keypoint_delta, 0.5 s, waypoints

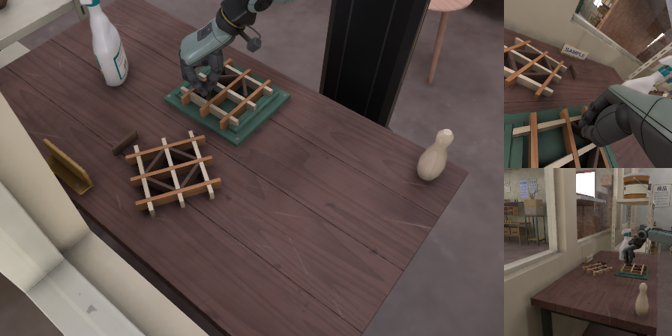R -123 726 778, 1 100 2, -100 1 -9, 0, tips 19 52 147, 31 62 150, 8 63 150, -14 49 75. Base. Camera 777, -2 80 59, 100 2 0

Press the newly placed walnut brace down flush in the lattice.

R502507502503499502503500502t501499500i499502499m500500499r500500502 B500500500
